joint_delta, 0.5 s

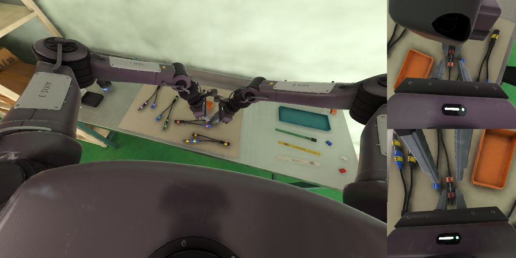R joints 89 29 -122 87 -35 17 57, 499 -47 17, -4 46 -89, 100 8 0, 18. L joints 89 28 -113 93 -41 6 72, 493 -8 57, 5 -45 -89, -99 -11 0, 32. Torso joints 762. Base. Camera 119 9 630, 45 7 -89, 15 -99 0

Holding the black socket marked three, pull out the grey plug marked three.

R499495501489498506498482 L495491499481502508491500 B500500500
